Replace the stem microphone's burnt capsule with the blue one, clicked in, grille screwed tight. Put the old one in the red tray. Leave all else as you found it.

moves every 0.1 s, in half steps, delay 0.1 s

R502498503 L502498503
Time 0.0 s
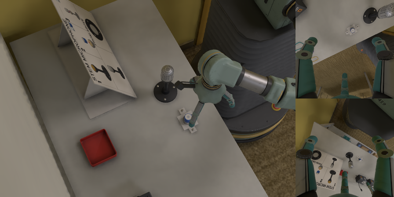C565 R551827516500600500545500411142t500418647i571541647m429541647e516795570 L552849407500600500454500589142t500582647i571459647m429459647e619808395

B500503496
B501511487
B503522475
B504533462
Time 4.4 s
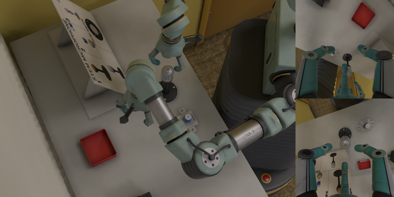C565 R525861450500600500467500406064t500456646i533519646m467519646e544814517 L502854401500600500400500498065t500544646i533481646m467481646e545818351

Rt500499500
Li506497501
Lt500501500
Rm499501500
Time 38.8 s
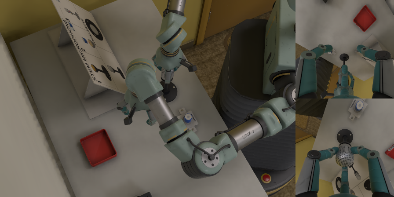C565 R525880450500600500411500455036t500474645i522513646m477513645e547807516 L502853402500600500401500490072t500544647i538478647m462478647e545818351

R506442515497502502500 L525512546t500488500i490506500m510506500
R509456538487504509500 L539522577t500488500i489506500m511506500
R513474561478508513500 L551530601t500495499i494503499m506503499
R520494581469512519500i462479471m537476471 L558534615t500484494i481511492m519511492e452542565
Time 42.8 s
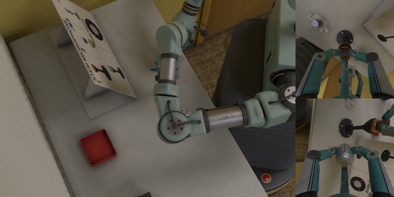C565 R532894481467577446412454488036t500474645i522513646m477513645e571840579 L525882450500600500401500490020t500518645i516491645m485491645e528841383

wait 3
L503480498
L497466492
L476468473t500479488i473516480m527515480
L452486448t500480489i474515482m525514482
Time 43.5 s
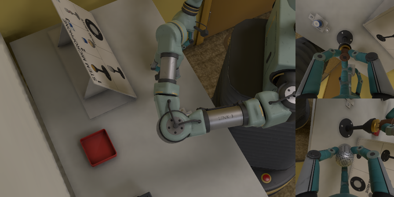C565 R532894481467577446412454488036t500474645i522513646m477513645e571840579 L525879450500600500401500490020t500519645i516490645m485491645e528840383

L427508424
L413524410
L405534403
L404540401500500503500
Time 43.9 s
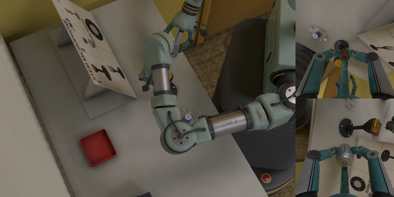C565 R532894481467577446412454488036t500474645i522513646m477513645e571840579 L513880438500600500401500490020t500518645i516490645m485491645e530838374

L404544401t500478488i472517480m527515480
L405546403t500475485i469519476m531517476e516524460
L404550404t500472483i466520472m534519472
L405550405t500471482i465521470m535520470
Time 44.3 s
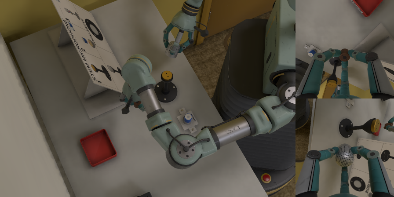C565 R532894481467577446412454488036t500474645i522513646m477513645e571840579 L497888422500600500401500490020t500518645i516490645m485491645e534840364

L404550404
L405550405t500472482
L408550406
L410548409
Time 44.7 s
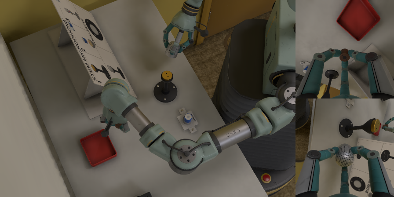C565 R532894481467577446412454488036t500474645i522513646m477513645e571840579 L481897406500600500401500490020t500518645i516490645m485491645e536843361

L425538423
L444526441
L468512464
hold
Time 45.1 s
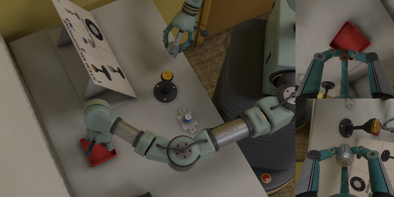C565 R531894481467577446412454488036t500474645i522513646m477513645e571840579 L469903393500600500401500490020t500518645i516490645m485491645e534846364

L498498497t500477486i469518476m530516477
L503496500500500503500t500480489i474516481m525514482
hold
Rt499532481i463479473 Li473516481m526514482
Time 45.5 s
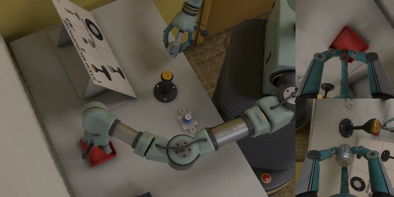C565 R532894481467577446412454488036t500474645i522513646m477513645e571840579 L468904392499600500401499490020t500518645i516490645m485491645e534846365

hold
L503508500
L503524500
L502538499
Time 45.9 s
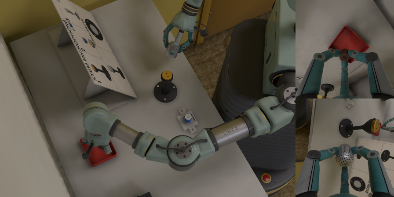C565 R532894481467577446412454488036t500475645i522513646m477513645e571840579 L468904392499600500401499490020t500518645i516490645m485491645e534846365

L500542500
L502540499
L503534500
L503524500500500500500t500490495i485509492m514508492
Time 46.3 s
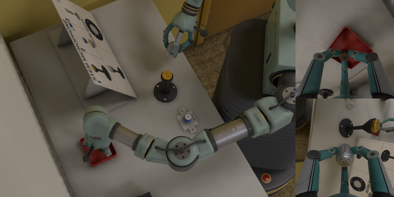C565 R531894481467577446412454488036t500475645i522513646m477513645e571840579 L467911392499600500401499490020t500518645i516490645m485491645e534850365

L503512500t500501500i499500500m501500500
Lt500501500i501499500m499499500
Lt500502500i502499500m498498500
Lt500503500i503499500m498498500
